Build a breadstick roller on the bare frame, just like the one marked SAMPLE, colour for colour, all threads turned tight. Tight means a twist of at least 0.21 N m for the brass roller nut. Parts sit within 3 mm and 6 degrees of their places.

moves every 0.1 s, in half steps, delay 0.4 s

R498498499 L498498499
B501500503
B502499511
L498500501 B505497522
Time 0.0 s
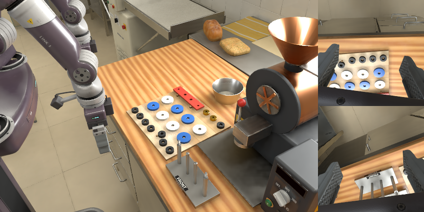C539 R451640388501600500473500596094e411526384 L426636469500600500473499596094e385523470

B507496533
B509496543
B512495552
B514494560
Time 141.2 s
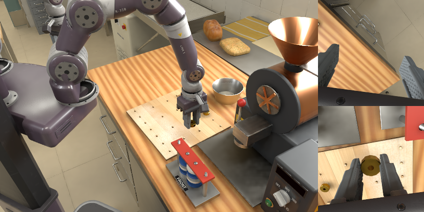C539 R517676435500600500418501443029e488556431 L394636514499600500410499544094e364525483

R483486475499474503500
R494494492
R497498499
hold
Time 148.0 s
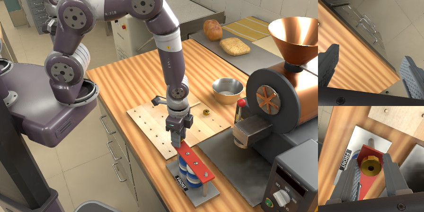C539 R505679418500600500524500597037e486554419 L394636514499600500410499544094e364525483

R497498499500382500500
R497498499500382500500
R497498499500384500500
R496498500502384499500
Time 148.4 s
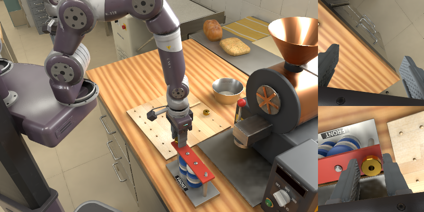C539 R506679418500600500440500580037e486554419 L394636514499600500410499544094e364525483

R496498502502382499500
R498498501500382500500
R499498498500382500500
R497498499500390500500
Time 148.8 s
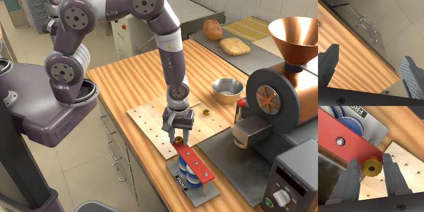C539 R505679418500600500400500504037e487554419 L394636514499600500410499544094e364525483

R497498499500432500500
R498498501500476500500
R497498499502496499500
hold
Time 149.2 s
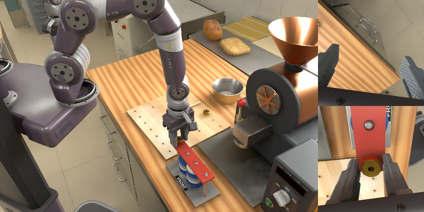C539 R505679418500600500432500427037e487554419 L394636514499600500410499544094e364525483

hold
hold
R498498501500502500463
hold
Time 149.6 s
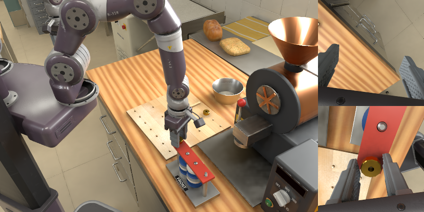C539 R505679418500600500441500419037e487554419 L394636514499600500410499544094e364525483

hold
hold
R496498500500508500500
R496498500500548500500e492502502 Le501500502
R496498500498592501500
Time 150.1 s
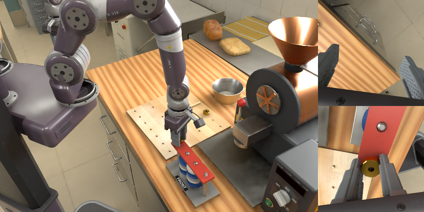C539 R506679418500600500440500420028e487554419 L394636514499600500410499544094e364525483

R496498500498614501500
R498498501498618501500
R498498501498618501500
R498498501498616501500
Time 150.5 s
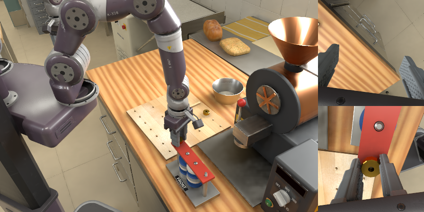C539 R506679418500600500429500430028e487554419 L394636514499600500410499544094e364525483

R498498501498616501500
R498498501498620501500
R500498500500618500500
R500498500500618500500
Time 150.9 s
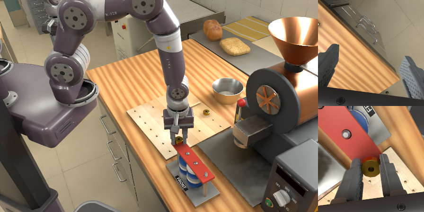C539 R505679418500600500400500509028e486554419 L394636514499600500410499544094e364525483

R500498500499618498500
R500498500499616498500
R500498500498618501500
R500498500498616501500
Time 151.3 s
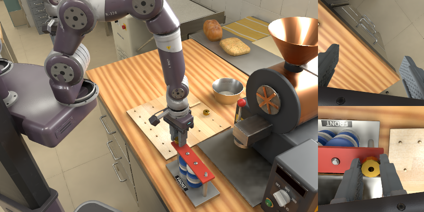C539 R505679418500600500454500589028e487555419 L394636514499600500410499544094e364525483

R501498497497618499500
R501498497497620499500
R501498497497616499500
R499498498497616499500
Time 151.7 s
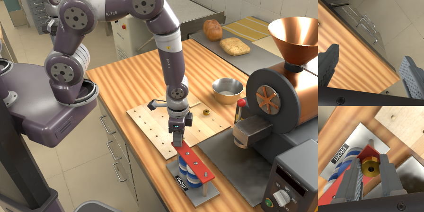C539 R505679419500600500529500596028e487555419 L394636514499600500410499544094e364525483

R498498496500616500500
R498498496500618500500
R498498496497618499500
R498498496498618501500
